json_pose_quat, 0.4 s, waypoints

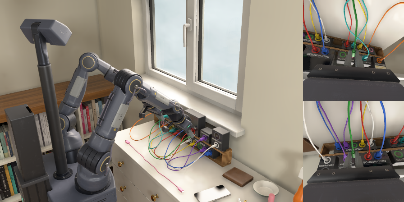R 601 -165 129, 54 -2 -84, 3 100 0, 10. L 560 44 154, 53 11 -84, -20 98 0, 10. Base. Camera -314 -1280 927, 48 79 -39, 84 -54 -4
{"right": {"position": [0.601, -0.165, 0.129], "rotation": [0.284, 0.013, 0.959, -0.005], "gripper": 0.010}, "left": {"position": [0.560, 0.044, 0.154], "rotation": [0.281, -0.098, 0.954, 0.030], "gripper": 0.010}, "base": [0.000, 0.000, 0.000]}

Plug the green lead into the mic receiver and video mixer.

{"right": {"position": [0.621, -0.163, 0.067], "rotation": [0.284, 0.005, 0.959, -0.002], "gripper": 0.000}, "left": {"position": [0.613, 0.015, 0.128], "rotation": [0.283, -0.006, 0.959, 0.002], "gripper": 0.000}}
